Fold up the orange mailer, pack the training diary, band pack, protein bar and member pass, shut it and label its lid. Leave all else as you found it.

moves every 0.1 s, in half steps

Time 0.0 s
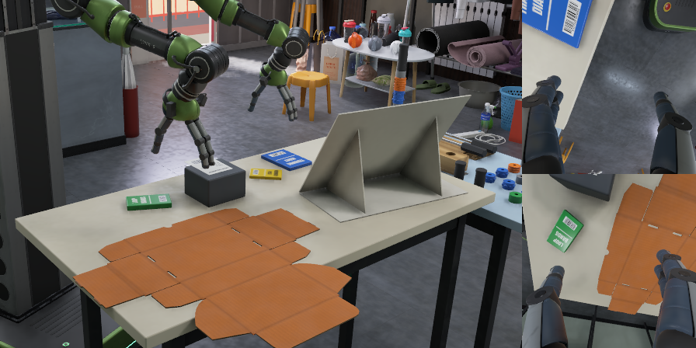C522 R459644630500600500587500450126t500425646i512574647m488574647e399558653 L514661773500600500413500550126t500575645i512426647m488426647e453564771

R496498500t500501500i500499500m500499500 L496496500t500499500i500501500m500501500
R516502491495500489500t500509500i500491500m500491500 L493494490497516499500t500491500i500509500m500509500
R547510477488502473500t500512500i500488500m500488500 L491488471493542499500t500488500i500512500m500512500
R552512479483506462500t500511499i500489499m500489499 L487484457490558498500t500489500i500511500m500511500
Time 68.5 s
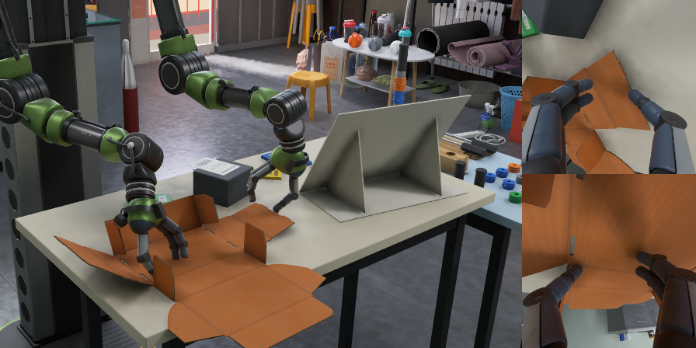C522 R458682570540591488538495592076t500453646i512546646m488546647e367615633 L508675636454589497588546507050t500537647i512469646m488470646e454613694

L484462485t500490498
Ri500506501 L478450481t500490498
Rt500499500 L472438477t500491499
L463432473t500491499
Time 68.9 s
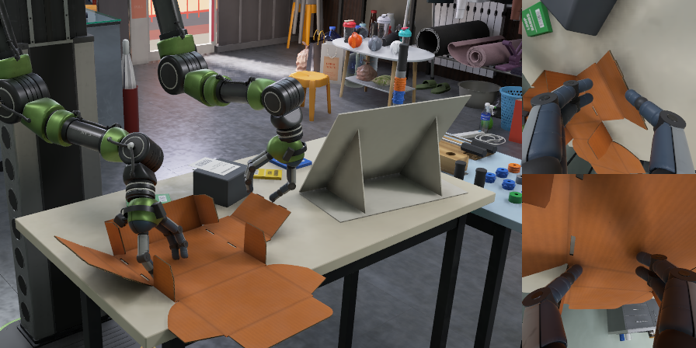C522 R458682570540591488538495592076t500453645i512546646m488546647e367615633 L506666633454589496588546507043t500529645i512469646m488470646e453613694

L465434472501500502500t500498500
L476452480t500504500
Lt500506501
L497492497
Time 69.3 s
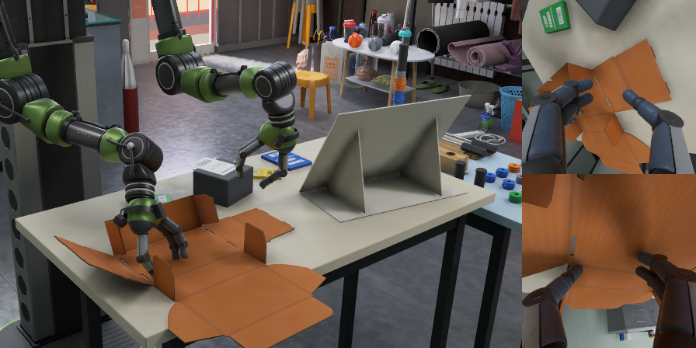C522 R458682570540591488538495592076t500453645i512547646m488546647e367615633 L501657630454589496588546507042t500528645i512469646m488470646e453613692

Rt500498500
hold
L503506501
Ri500505501 L519540518
Rt500498501 L540578535
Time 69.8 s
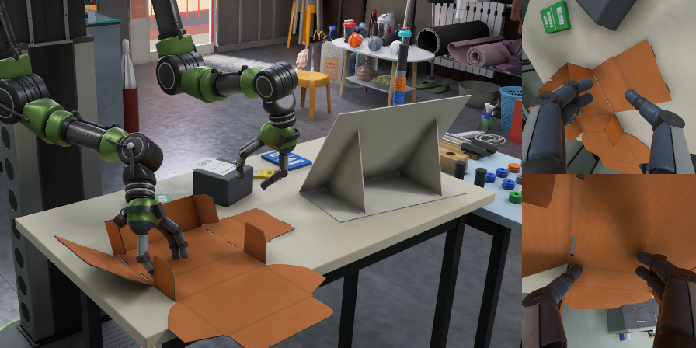C522 R458682570540591488538495592076t500453645i512547646m488546647e367615633 L502658630453588496588547507045t500531646i512469646m488470646e453612692

L555606549
Rt500497501 L558612550
L541590536
L520562520
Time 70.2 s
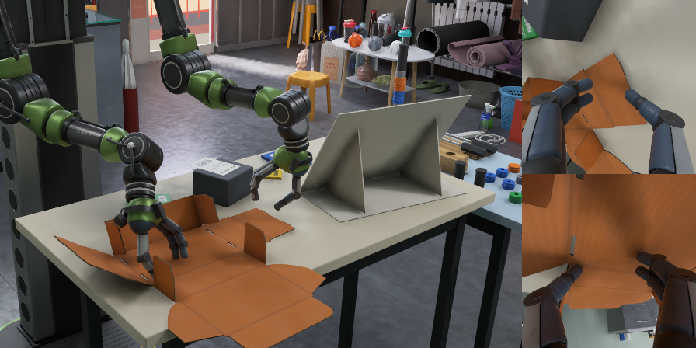C522 R458682570540591488538495592076t500453646i512546646m488546647e367615633 L511676638452588497588548507045t500531646i512469646m488470646e456612694

L505534506
Ri500505501 L500520500
hold
hold
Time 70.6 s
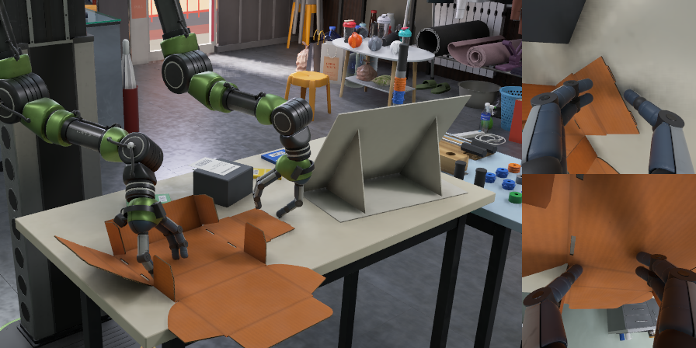C522 R458682570540591488538495592076t500453646i512546646m488546647e368614633 L512680639453588496588547507043t500530645i512469646m488470646e457612694

Rt500498500 L497506499
Lt500503500
Lt500504501
Lt500505501
Rt500498500 L492504497
L490504493t500506501
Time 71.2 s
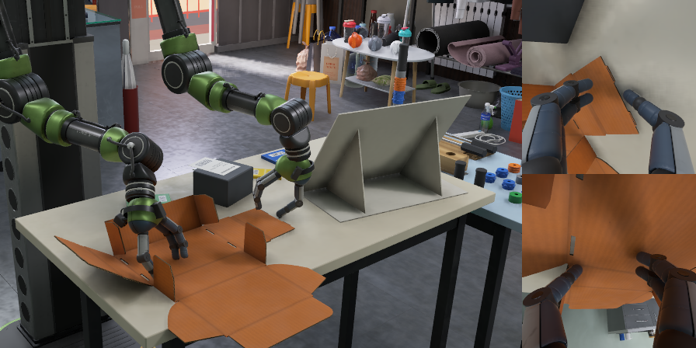C522 R458682570540591488538495592076t500453646i512546646m488546647e368615633 L512681639454589496588546507043t500529645i512469646m488470646e456612694

L483502488t500506502
L480504485t500506502
L480504485t500506502
L482506489
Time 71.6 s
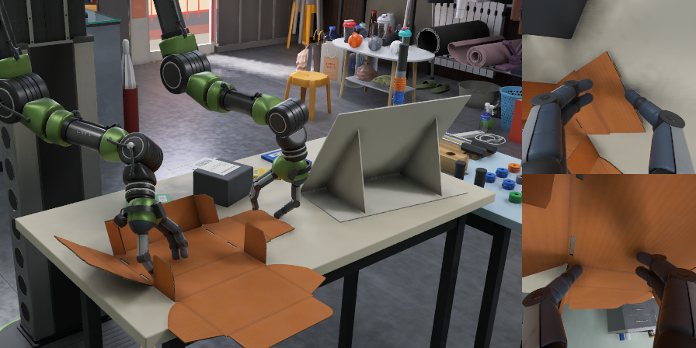C522 R458682570540591488538495592076t500453645i512546646m488546647e368614633 L510680637454589496589546507045t500531645i512469646m488470646e456612694

Lt500505501
hold
Ri500506501
hold
Lt500503501
Lt500502501
L492504497
Rt500499500 L492500497
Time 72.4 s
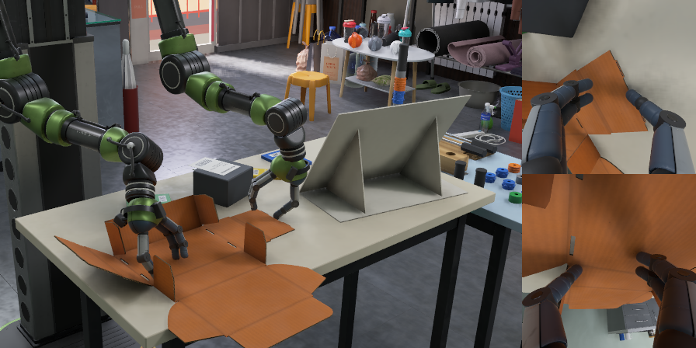C522 R458682570540591488538495592076t500453645i512546647m488546647e368615633 L509680636455589497589545507047t500533646i512469646m488470646e455612694

L492496497
L494492496t500500501
L493488494t500499500
L493482494t500497499
